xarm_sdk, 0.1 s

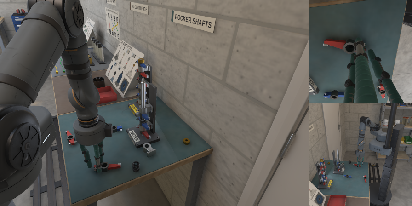R 211 249 28, 0 0 -100, -42 -91 0, 36. Base. Camera 428 -250 608, -1 86 -51, 100 3 3
arm.set_servo_cartesian([211.3, 249.1, 28.2, 179.8, -0.3, -24.6])
arm.set_gripper_position(238)
base.move(0.0, 0.0, 0.0)

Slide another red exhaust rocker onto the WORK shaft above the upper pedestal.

arm.set_servo_cartesian([211.7, 249.6, 17.7, 180.0, -0.2, -24.6])
base.move(-0.1, 0.1, 0.0)
